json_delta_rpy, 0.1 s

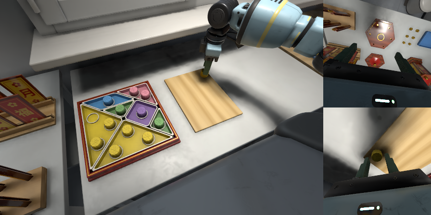R 588 -390 52, 0 0 -100, -82 58 0, 43. L 405 561 308, 0 0 -100, 0 100 0, 110. Base. Head -23 55. Camera 211 -28 456, 53 -22 -82, -39 -92 0

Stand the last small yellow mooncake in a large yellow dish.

{"right": {"position": {"x": 0.1, "y": -0.1, "z": -4.4}}}
